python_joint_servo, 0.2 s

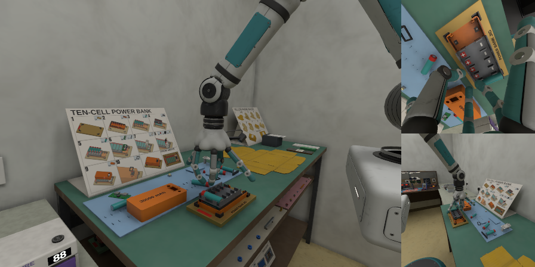R joints -5 20 123 0 37 -84, 492 37 81, 0 0 -100, 2 100 0, 30, tips 0 -21 147, 112 -36 130, 13 19 148, -13 21 149, -113 -37 129. Torso joints 647. Base. Camera 221 526 305, 53 -83 -16, -84 -54 3
arm.servo_j([-0.081, 0.349, 2.143, 0.005, 0.649, -1.470])
arm.gripper.move(0.030)
arm.move_thumb(0.000, -0.021, 0.147)
arm.move_index(0.112, -0.036, 0.130)
arm.move_middle(0.013, 0.019, 0.148)
arm.move_ring(-0.013, 0.021, 0.149)
arm.move_little(-0.113, -0.037, 0.129)
torso.move(0.647)
base.move(0.000, 0.000, 0.000)

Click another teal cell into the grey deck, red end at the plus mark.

arm.servo_j([-0.004, 0.425, 2.024, 0.002, 0.692, -1.669])
arm.gripper.move(0.027)
arm.move_thumb(0.000, -0.022, 0.146)
arm.move_index(0.113, -0.036, 0.129)
arm.move_middle(0.012, 0.017, 0.147)
arm.move_ring(-0.013, 0.017, 0.147)
arm.move_little(-0.113, -0.036, 0.129)
